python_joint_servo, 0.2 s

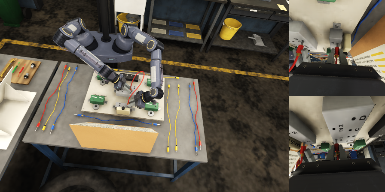R joints -11 69 31 81 -18 20 -48, 499 221 81, 8 71 -70, -99 12 0, 14. L joints 25 65 21 46 5 80 -110, 620 228 80, -5 -71 -70, 100 -7 1, 14. Torso joints 581. Base. Camera 1260 214 1108, -57 9 -82, 1 99 10
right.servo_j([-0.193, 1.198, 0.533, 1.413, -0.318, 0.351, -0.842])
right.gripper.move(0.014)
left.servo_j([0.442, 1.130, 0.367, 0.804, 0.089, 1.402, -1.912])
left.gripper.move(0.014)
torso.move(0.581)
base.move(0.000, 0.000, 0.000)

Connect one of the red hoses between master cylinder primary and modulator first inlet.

right.servo_j([-0.186, 1.236, 0.524, 1.402, -0.328, 0.332, -0.857])
right.gripper.move(0.000)
left.servo_j([0.447, 1.164, 0.363, 0.793, 0.083, 1.380, -1.930])
left.gripper.move(0.000)
